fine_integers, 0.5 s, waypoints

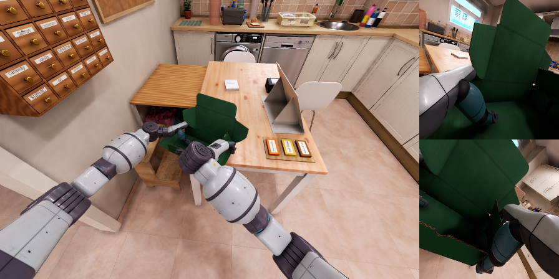R 622 -27 820, 11 -27 -96, 82 -53 24, 103, tips 21 -3 154, 23 120 154, 5 119 155. L 792 120 771, -20 -78 -60, -87 42 -25, 59, tips 21 -20 153, 29 -95 155, 5 -105 154. Base. Head 4 48. Camera 200 5 1424, 67 5 -74, 7 -100 0
62171,-2683,82021,25170,13358,-478,10250,2146,-329,15367,2342,12027,15406,542,11895,15459,79222,12006,77082,11345,-20720,8701,5902,2132,-2013,15346,2920,-9457,15470,540,-10451,15425,0,0,0,712,8367

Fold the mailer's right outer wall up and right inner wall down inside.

62343,-2161,82020,24966,13793,-462,10139,2161,-329,15371,3620,11687,15558,579,11965,15457,78918,11562,75801,11292,-20910,8882,6511,599,-1281,15121,2932,-9260,15461,535,-10449,15426,-10,-1,1,729,8364
